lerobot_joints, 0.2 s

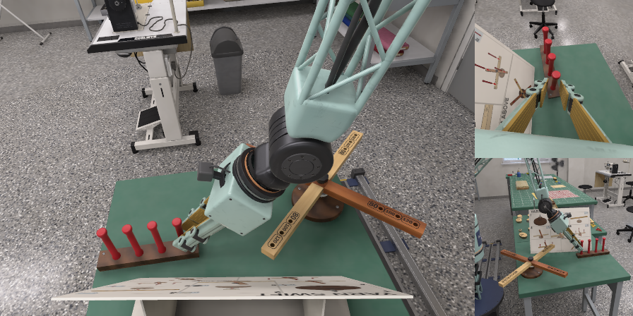R joints 31 47 118 -21 -24 9, 806 -408 77, 59 -18 -79, -30 -95 0, 33. Torso joints 153. Camera 718 -30 623, -5 -73 -68, -99 12 -5
{"j1.pos": 30.9, "j2.pos": 47.5, "j3.pos": 117.6, "j4.pos": -21.1, "j5.pos": -23.6, "j6.pos": 8.7, "grip.pos": 19, "t1.pos": 153.0}

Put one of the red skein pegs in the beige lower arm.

{"j1.pos": 30.6, "j2.pos": 49.1, "j3.pos": 115.7, "j4.pos": -20.6, "j5.pos": -23.5, "j6.pos": 8.5, "grip.pos": 19, "t1.pos": 153.0}
